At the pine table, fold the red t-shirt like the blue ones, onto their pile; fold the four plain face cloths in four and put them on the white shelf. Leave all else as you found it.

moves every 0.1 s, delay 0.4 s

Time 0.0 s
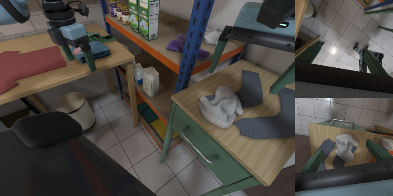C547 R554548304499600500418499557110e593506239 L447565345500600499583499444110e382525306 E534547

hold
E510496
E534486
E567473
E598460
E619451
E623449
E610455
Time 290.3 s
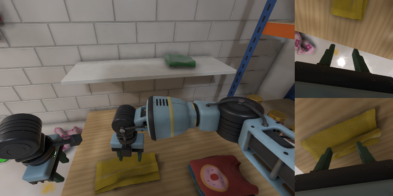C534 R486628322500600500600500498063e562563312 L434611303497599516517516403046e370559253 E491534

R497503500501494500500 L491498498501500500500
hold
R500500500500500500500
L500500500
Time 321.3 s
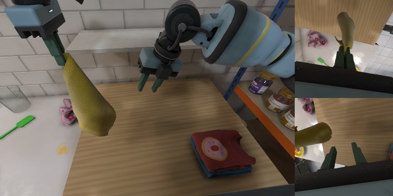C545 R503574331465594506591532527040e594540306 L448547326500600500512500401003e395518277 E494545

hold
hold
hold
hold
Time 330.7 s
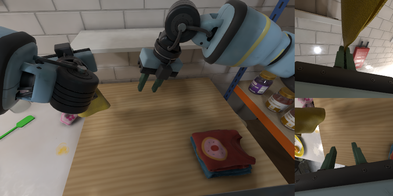C545 R503574331465594506591532527040e594540306 L444545343452505588412500452003e406503275 E494545

R498502500502498501500 L501499497493493493500
R498502500502498501500 L502500496494493493500
R499502500502498501500 L502500496494493493500
R499502500502498501500 L501500497493492493500e508493499
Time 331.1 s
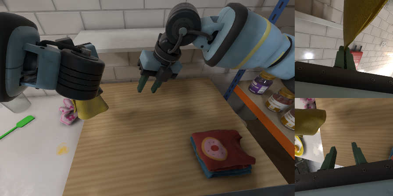C545 R502575330463593508589533531040e594541305 L444545341444519581418503443003e407503276 E494545

R498502499502498501500 L501500496493492493500e510488496
R498502499502498501500 L502499496493492493500e507491497
R498502500502498502500 L501500496493492492500e505497500
R498501500502498502500 L501500496493492492500
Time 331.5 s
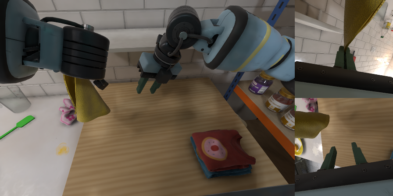C545 R502576331462592509588533534040e595542305 L445545340439533572425505434003e409503276 E494545

R498502500502498501500 L501501496493492493500e504496499
R499502500502498501500 L501501495493492493500e507492497
R499502500502498501500 L501500495493492492500e504494497
R498502499502498501500 L502501495492492492500
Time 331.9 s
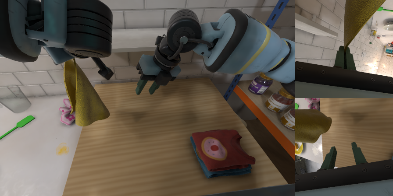C545 R501577330460591511586534537040e596543305 L446545338436545562432506427003e412500275 E494545

R498503499502498501500 L501501495492492492500
R498502500503497502500 L501500495492491492500e502498499
R498502500503497502500 L500501494492490492500e505494497
R498502500502498501500 L501501494495489492500e506495498
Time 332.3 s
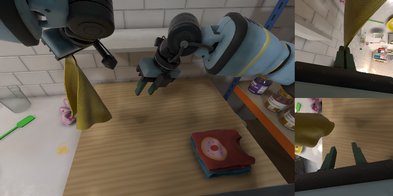C545 R500578331458590513584534542040e596544305 L446545336436561547443504418003e414498275 E494545

R498502500502498501500 L501501495499488493500
R498503499503497501500 L500502495500486494500
R498502500503497502500 L500500495500485493500
R498502500503498502500 L500500494501485493500
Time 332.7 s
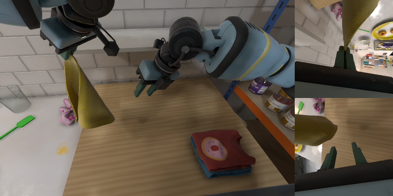C545 R499579330455588514582534546040e597546305 L447545333439573531455500411003e416497275 E494545

R498503499503498502500 L500501494501485493500
R498503499502497501500 L500501494500485493500e502496498
R498503500502497501500 L500501494500485493500e504491494
R497502500503498502500 L500500494501485493500e501494495
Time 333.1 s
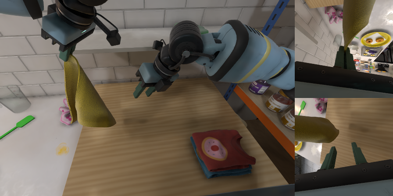C545 R498580330453587516579534551040e598547304 L447546331442579518475504403003e417497276 E494545

R498504499503498502500 L500502494500485492500e497501499
R498501500503497502500 L500500494500484492500
R498502500503497501500 L501500494500484492500
R497503499503497501500 L501501495500484493500
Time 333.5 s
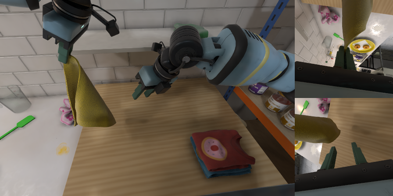C545 R497581330450585518577533555040e599548304 L447546329448585506497506400003e417496275 E494545

R497503499503497502500 L501501495500484493500
R498503500503497502500 L501501495500483492500
R498503500503497502500 L501501496501483492500
R497503499503497502500 L500501496501483493500e494499497
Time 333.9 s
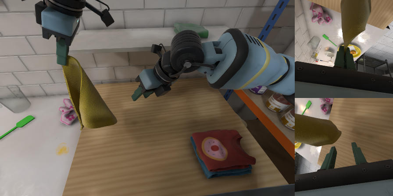C545 R496582330448583520574532559040e600550304 L448546326458591495521505402003e416497274 E494545

R497503499503497502500 L500500497501482495500
R498503499503497502500 L501499497501481497500
R498503499503497502500 L501501497501481499500
R498502500504497501500 L500500498502481499500
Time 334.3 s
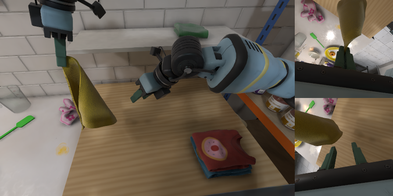C545 R495583329444580521570532564040e600551303 L448547324471595487545501411003e412498274 E494545

R497503500503497501500 L500500498502481499500
R497503499503497502500 L500500498502481499500
R498503499503497502500 L501500498502482499500
L501500499501489499500
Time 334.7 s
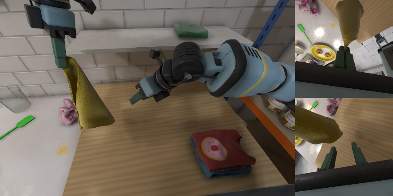C545 R494584329441578522566530569040e601553303 L448547323479596481568501427003e411498274 E494545

L500500500
hold
hold
hold
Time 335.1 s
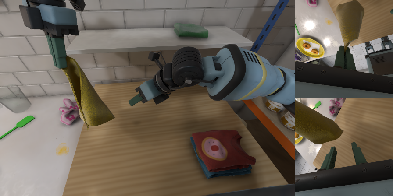C545 R493586329438575523562529573040e602555303 L448547322486597479585501448003e409498273 E494545

R498501500502499501500 L500500499501492500500
R497503500503497502500 L500500498501483500500
R497504499503497502500 L500500498501480499500
R498503499503497502500 L501500499502481499500
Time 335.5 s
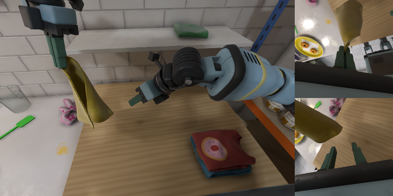C545 R493586329438575523562528573040e602555303 L448547322486597479586501448003e409498273 E494545

R498503499503497501500 L501500500502481499500
R497502499503497502500 L500499499502481499500
R497503499503497502500 L500500499502481499500e491503497
R498503499504497502500 L500500500502481499500
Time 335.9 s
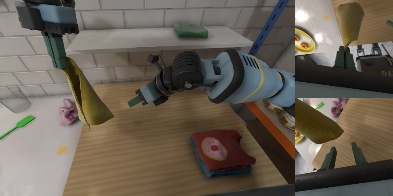C545 R492587329436573524559527576040e602557302 L448547321492597478595501469003e408498272 E494545

R498503499503497502500 L500501500501482499500
R498503499503497501500 L500500500500482499500e493503498
R497502500503497501500 L500500500498482498500e491508501
R497502500503497502500 L499500500497482497500
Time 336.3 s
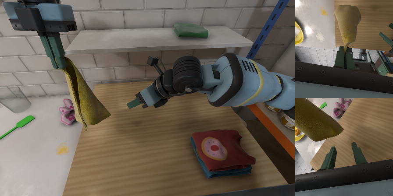C545 R491588329433570524554524580040e603558302 L449547321499598479600501497003e405498270 E494545

R498503500503497502500 L498500500496483496500
R498503499503497502500 L499500500496483496500
R498502499503497502500 L499500500496483497500
R498502499503497502500 L498500501496483497500
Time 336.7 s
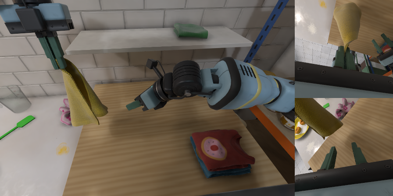C545 R490589329430568524550522584040e603560301 L448547321507597478597499525003e402500270 E494545

R498503499503497501500 L498500501496484497500e491509500
R497503499503498501500 L498500501496484497500
R497502499503498502500 L498501502496484497500
R498501499503497502500 L498499502497484497500
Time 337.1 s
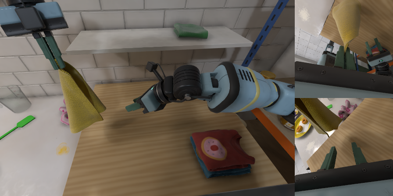C545 R489591328427564524546519587040e604562301 L448547321517595475587497548003e399502269 E494545

R498502499502497501500 L498500502497485497500e491506497
R498503500502498501500 L498500502497485497500e490510500
R498503500502498502500 L498501502496485497500
R498502499503497502500 L498500502496485497500
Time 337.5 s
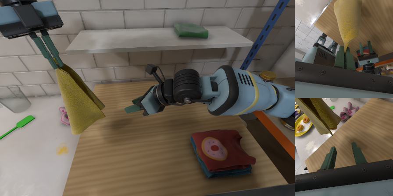C545 R488591328425562524542516589040e605564300 L447547322528593475573496568003e395505269 E494545

R498502499503497501500 L499500502497486497500e491506496
R498502499502498501500 L500500501497486497500e490509497
R498502499502498501500 L500500502498487495500
R498503499502498501500 L499500502498488494500
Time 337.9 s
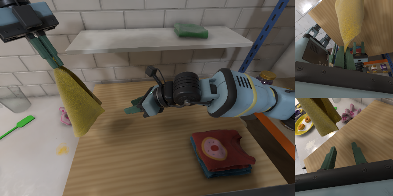C545 R487593327423559523538514591040e605565300 L446547323537590477556498583003e391508268 E494545

R498501500503498502500 L500499502499488493500
R498502500503498502500 L500500502500488492500
R499502499502498501500 L500500503500489492500
R499502499502498501500e501498500 L500500503500489493500
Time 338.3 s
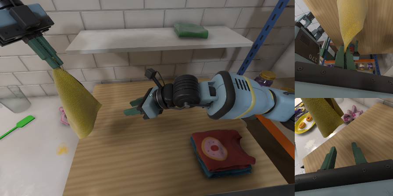C545 R486593327421557523535511593040e605566299 L446547323547587482538499592003e387511266 E494545

R498502499502498501500 L500500503500489493500e488510492
R498502500502498501500 L500500503500489493500
R498502499502498501500 L500500502500489493500e488514493
R499503499502498501500 L500501502499489493500
